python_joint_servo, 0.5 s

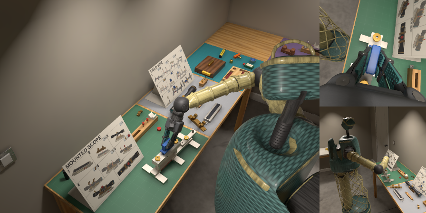R joints 78 44 86 120 92 57 149, 576 14 172, -12 49 -86, 97 22 -1, 20. Torso joints 831. Base. Camera -196 679 1347, 59 -46 -66, -61 -79 1
arm.servo_j([1.369, 0.762, 1.499, 2.090, 1.611, 1.000, 2.600])
arm.gripper.move(0.020)
torso.move(0.831)
base.move(0.000, 0.000, 0.000)

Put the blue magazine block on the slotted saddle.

arm.servo_j([1.358, 0.760, 1.487, 2.081, 1.598, 0.988, 2.593])
arm.gripper.move(0.000)
